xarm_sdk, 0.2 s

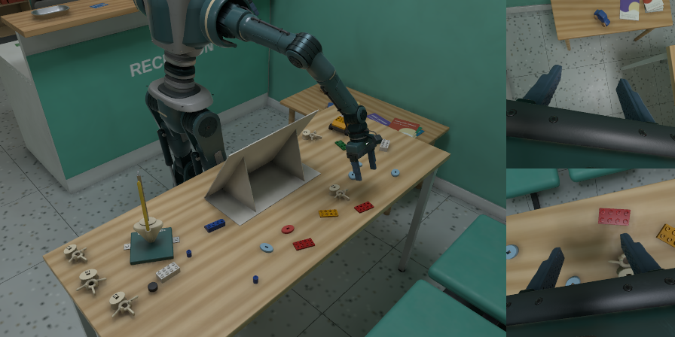R 227 -721 109, 1 -37 -93, -100 -3 0, 81. L 618 260 369, 49 -20 -85, -37 -93 1, 78. Base. Camera -882 -1321 1006, 55 58 -59, 73 -69 0
right.set_servo_cartesian([226.8, -720.5, 108.5, 179.9, -21.5, -88.3])
right.set_gripper_position(623)
left.set_servo_cartesian([618.0, 260.3, 368.9, 179.6, -32.0, -21.4])
left.set_gripper_position(606)
base.move(0.0, 0.0, 0.0)

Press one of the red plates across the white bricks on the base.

right.set_servo_cartesian([194.6, -740.1, 93.5, 179.7, -21.7, -97.0])
left.set_servo_cartesian([618.2, 260.0, 369.0, 179.6, -32.0, -21.4])
base.move(0.1, 0.0, 0.0)
